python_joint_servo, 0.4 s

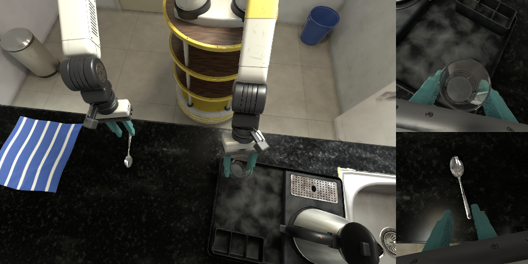R joints 36 51 41 74 -42 58 1, 738 -306 70, 17 5 -98, 16 -99 -3, 34. L joints -22 52 -24 76 0 26 21, 840 88 78, 51 8 -85, 19 -98 2, 63. Camera 955 -35 694, -36 -3 -93, -9 100 1
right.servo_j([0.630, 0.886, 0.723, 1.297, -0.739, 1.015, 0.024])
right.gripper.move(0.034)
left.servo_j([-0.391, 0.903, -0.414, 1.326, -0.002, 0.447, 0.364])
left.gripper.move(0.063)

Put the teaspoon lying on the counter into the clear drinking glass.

right.servo_j([0.621, 0.897, 0.704, 1.291, -0.762, 1.003, 0.019])
left.servo_j([-0.416, 0.911, -0.443, 1.359, -0.020, 0.388, 0.371])
left.gripper.move(0.053)
